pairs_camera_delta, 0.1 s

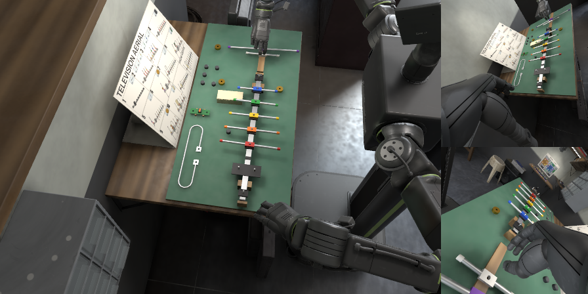R 158 -366 1406, 2 51 86, -16 85 -50, 17, tips 12 25 104, 20 54 106, 5 54 105, -9 34 56, -18 33 50. L 137 176 841, 3 50 87, 58 70 -42, 81, tips 13 10 103, 18 -89 104, 3 -90 105, -11 -90 102, -24 -88 86. Base. Camera 1122, -2 -50 -87

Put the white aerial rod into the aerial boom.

R: position x=+5 y=-16 z=+23 rotation rx=+0.5 ry=+0.2 rz=-0.2 grip=+1 thumb thumb_x=+1 thumb_y=-1 thumb_z=+0 index index_x=+0 index_y=+0 index_z=+0 middle middle_x=+0 middle_y=+0 middle_z=+1 ring ring_x=+0 ring_y=+0 ring_z=+1 little little_x=+0 little_y=+0 little_z=+1 | L: position x=+0 y=+0 z=+0 | base forward=+0 left=+0 turn_left=+0.0
